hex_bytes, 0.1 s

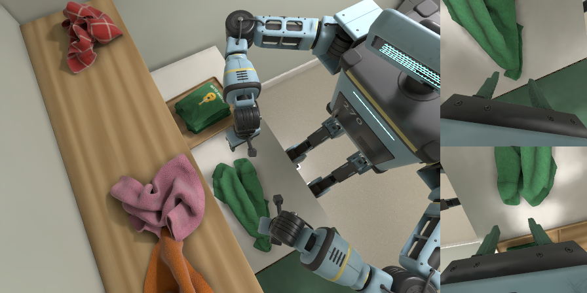R 81 871 330, 0 100 -1, -87 0 -49, 61. L 176 881 23, 0 100 1, 97 1 -23, 60. Base. Camera 1044, 0 94 35, 100 0 0

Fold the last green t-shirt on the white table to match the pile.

8477F885A8047FE8167267BA81F8577FF80072E73D800800800
